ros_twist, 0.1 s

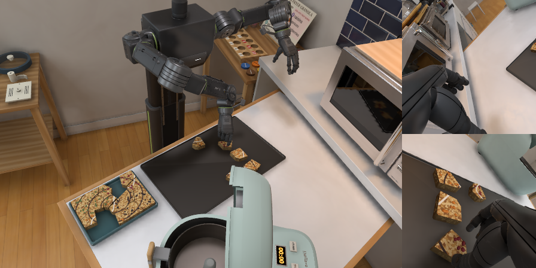R 457 8 53, 0 0 -100, 88 -47 0, 25, tips 12 13 104, 13 65 105, 6 36 62, -9 34 56, -18 33 50. L 401 300 296, 0 -1 -100, -100 0 0, 81, tips 13 10 103, 18 -89 104, 3 -90 105, -11 -90 102, -24 -88 86. Base. Camera 1141 -608 991, -58 40 -71, 53 85 5

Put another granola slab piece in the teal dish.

right_twist: {linear: {x: -0.003, y: 0.000, z: -0.065}, angular: {x: -0.11, y: 0.03, z: -0.01}}
right_gripper: {position: 0.026}
right_thumb: {thumb_x: -0.001, thumb_y: -0.009, thumb_z: 0.000}
right_index: {index_x: 0.000, index_y: 0.018, index_z: 0.000}
right_middle: {middle_x: 0.000, middle_y: 0.000, middle_z: 0.000}
right_ring: {ring_x: 0.000, ring_y: 0.000, ring_z: 0.000}
right_little: {little_x: 0.000, little_y: 0.000, little_z: 0.000}
left_twist: {linear: {x: 0.000, y: 0.000, z: 0.000}, angular: {x: 0.00, y: 0.00, z: 0.00}}
left_gripper: {position: 0.081}
left_thumb: {thumb_x: 0.000, thumb_y: 0.000, thumb_z: 0.000}
left_index: {index_x: 0.000, index_y: 0.000, index_z: 0.000}
left_middle: {middle_x: 0.000, middle_y: 0.000, middle_z: 0.000}
left_ring: {ring_x: 0.000, ring_y: 0.000, ring_z: 0.000}
left_little: {little_x: 0.000, little_y: 0.000, little_z: 0.000}
cmd_vel: {linear: {x: 0.000, y: 0.000}, angular: {z: 0.00}}
